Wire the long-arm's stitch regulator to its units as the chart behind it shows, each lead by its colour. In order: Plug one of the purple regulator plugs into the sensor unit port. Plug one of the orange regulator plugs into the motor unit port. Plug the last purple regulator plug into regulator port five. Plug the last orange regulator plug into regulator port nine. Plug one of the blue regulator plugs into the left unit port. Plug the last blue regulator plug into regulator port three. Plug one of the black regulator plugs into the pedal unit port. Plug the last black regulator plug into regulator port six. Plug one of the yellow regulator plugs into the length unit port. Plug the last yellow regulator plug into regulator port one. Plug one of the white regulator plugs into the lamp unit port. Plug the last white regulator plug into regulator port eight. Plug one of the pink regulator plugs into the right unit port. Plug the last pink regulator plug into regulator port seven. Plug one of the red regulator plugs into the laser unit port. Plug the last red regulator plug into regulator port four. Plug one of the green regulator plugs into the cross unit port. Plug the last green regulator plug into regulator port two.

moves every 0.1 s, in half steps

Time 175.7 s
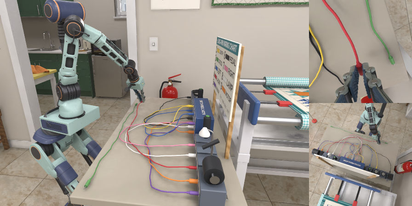C520 R479616575522586546410499544011e404501514

R546470386500546500500
R548474387498546501500
R551476384498548501500
R550478387497548500500
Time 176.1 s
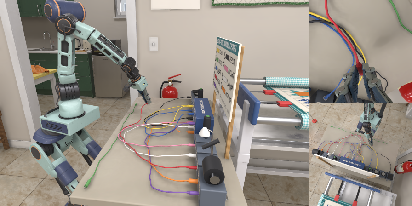C520 R490610551535587536430499572011e395498517

R552478389499548498500
R555478386499548498500
R555478389499548498500
R556478391497548500500
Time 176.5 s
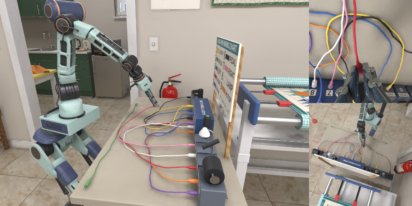C520 R500606529545587523456499590011e395498516

R560480392498548501500
R568482393500548500500
R574490399499548498500
R580498409499546498500
